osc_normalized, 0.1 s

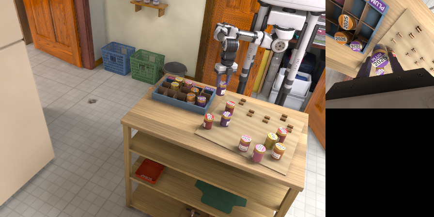R 699 -217 1024, 0 0 -100, -71 71 0, 47. Base. Camera 1989 -33 1783, -74 -30 -60, -42 91 6

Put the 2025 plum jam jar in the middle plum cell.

[-0.019, -0.125, -0.001, 0.000, 0.000, 0.000, 0.33, 0.000, 0.000, 0.000]
